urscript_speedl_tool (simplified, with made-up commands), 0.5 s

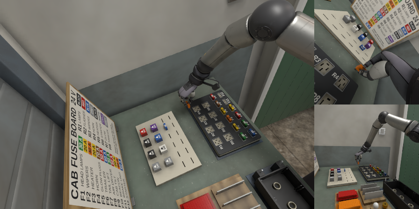R 17 643 512, -1 100 0, -94 -1 -34, 0, tips 13 30 104, 13 47 106, 6 37 54, -8 35 49. Base. Camera 737, -15 77 63, 98 19 0

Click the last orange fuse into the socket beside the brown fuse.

speedl(in_tool([0.039, -0.217, 0.000, 0.00, 0.00, 0.03]), a=5)
rq_move(255)
set_thumb([0.000, 0.000, 0.000])
set_index([0.000, 0.000, 0.000])
set_middle([0.000, 0.000, 0.000])
set_ring([0.000, 0.000, 0.000])
set_base([0.000, 0.000, 0.000])
